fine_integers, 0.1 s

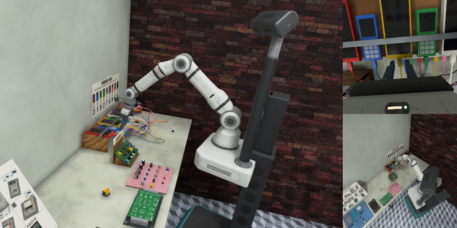R 692 138 908, 18 6 -98, 32 -95 0, 28. Base. Camera -156 1207 1549, 40 -84 -37, -87 -47 12
69198,13823,90841,-30524,-4967,-2955,2849,0,0,0

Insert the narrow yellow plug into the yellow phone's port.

69054,13758,91330,-30523,-4973,-2946,2849,3,1,0
